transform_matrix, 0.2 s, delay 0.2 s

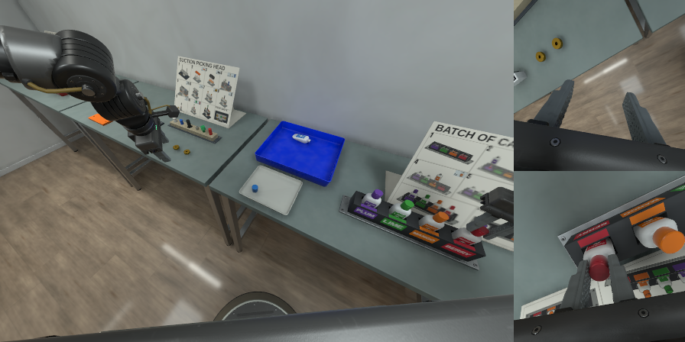R 272 -596 116, 0 0 -100, 70 71 0, 23. L 576 261 183, 35 0 -94, -92 -20 -34, 62. Base. Camera 129 -5 546, 67 -5 -74, -7 -100 0
right matrix: -0.711 0.703 0.001 0.272 0.703 0.711 0.000 -0.596 -0.001 0.000 -1.000 0.116; gripper: 0.023
left matrix: 0.193 -0.918 0.345 0.576 -0.979 -0.205 0.002 0.261 0.069 -0.338 -0.939 0.183; gripper: 0.062
base: 0.000 0.000 0.000

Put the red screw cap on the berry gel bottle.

right matrix: -0.566 0.824 0.002 0.272 0.824 0.566 0.001 -0.596 0.000 0.002 -1.000 0.116; gripper: 0.000
left matrix: 0.193 -0.919 0.345 0.576 -0.979 -0.205 0.002 0.261 0.069 -0.338 -0.939 0.183
